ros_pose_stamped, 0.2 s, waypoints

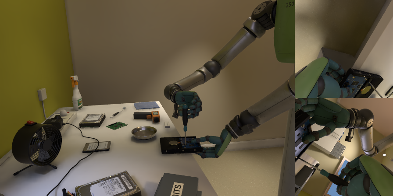R 574 -5 144, 61 78 -10, -78 62 2, 13, tips 14 31 126, 21 58 124, 4 59 124, -12 66 122, -27 70 109. L 527 -25 4, 84 -54 -6, -5 -18 98, 11, tips 16 -30 126, 22 -57 124, 4 -54 121, -12 -53 120, -28 -62 109. Camera 878 607 373, -25 -94 -24, -96 27 -4
right_pose: {position: {x: 0.5744, y: -0.0055, z: 0.1442}, orientation: {x: -0.318, y: 0.671, z: 0.299, w: 0.600}}
right_gripper: {position: 0.0127}
right_thumb: {thumb_x: 0.0136, thumb_y: 0.0308, thumb_z: 0.1256}
right_index: {index_x: 0.0214, index_y: 0.0582, index_z: 0.1245}
right_middle: {middle_x: 0.0036, middle_y: 0.0588, middle_z: 0.1241}
right_ring: {ring_x: -0.0123, ring_y: 0.0657, ring_z: 0.1215}
right_little: {little_x: -0.0271, little_y: 0.0696, little_z: 0.1094}
left_pose: {position: {x: 0.5271, y: -0.0249, z: 0.0041}, orientation: {x: 0.667, y: 0.292, z: 0.380, w: 0.571}}
left_gripper: {position: 0.0109}
left_thumb: {thumb_x: 0.0165, thumb_y: -0.0299, thumb_z: 0.1261}
left_index: {index_x: 0.0225, index_y: -0.0572, index_z: 0.1241}
left_middle: {middle_x: 0.0042, middle_y: -0.0544, middle_z: 0.1213}
left_ring: {ring_x: -0.0123, ring_y: -0.0531, ring_z: 0.1200}
left_little: {little_x: -0.0276, little_y: -0.0621, little_z: 0.1090}

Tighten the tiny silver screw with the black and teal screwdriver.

right_pose: {position: {x: 0.5733, y: -0.0042, z: 0.1443}, orientation: {x: -0.250, y: 0.697, z: 0.236, w: 0.630}}
right_gripper: {position: 0.0000}
right_thumb: {thumb_x: 0.0167, thumb_y: 0.0588, thumb_z: 0.1155}
right_index: {index_x: 0.0204, index_y: 0.0457, index_z: 0.1195}
right_middle: {middle_x: 0.0045, middle_y: 0.0467, middle_z: 0.1180}
right_ring: {ring_x: -0.0123, ring_y: 0.0653, ring_z: 0.1223}
right_little: {little_x: -0.0270, little_y: 0.0697, little_z: 0.1094}
left_pose: {position: {x: 0.5271, y: -0.0243, z: 0.0025}, orientation: {x: 0.667, y: 0.293, z: 0.381, w: 0.569}}
left_gripper: {position: 0.0000}
left_thumb: {thumb_x: 0.0173, thumb_y: -0.0538, thumb_z: 0.1183}
left_index: {index_x: 0.0214, index_y: -0.0490, index_z: 0.1209}
left_middle: {middle_x: 0.0045, middle_y: -0.0484, middle_z: 0.1182}
left_ring: {ring_x: -0.0122, ring_y: -0.0529, ring_z: 0.1197}
left_little: {little_x: -0.0273, little_y: -0.0626, little_z: 0.1089}
